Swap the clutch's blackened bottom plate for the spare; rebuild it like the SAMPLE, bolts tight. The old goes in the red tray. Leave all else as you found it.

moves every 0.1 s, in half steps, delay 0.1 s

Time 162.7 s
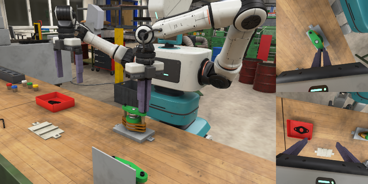C519 R426566476500600500579500439128e420521548 L505582431500600499592500540008e576496413

L500500500501610499500
L500500500501610499500e497532470
L500500500501608499500
L500500500500608500500
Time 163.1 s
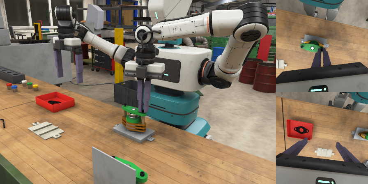C519 R426566476500600500579500439128e420521548 L505582431500600500591500459008e575503406

L500500500500610500500e496532476
L501500499501610499500
L501500499501610499500e493528481
L501500499500610500500
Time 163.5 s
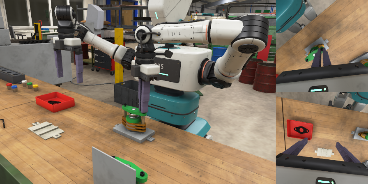C519 R426566476500600500579500439128e420521548 L505582431500600500532500405008e574511401

L501500499500610500500
L501500499500610500500e492528486
L501500499500610500500
L501500499499610499500
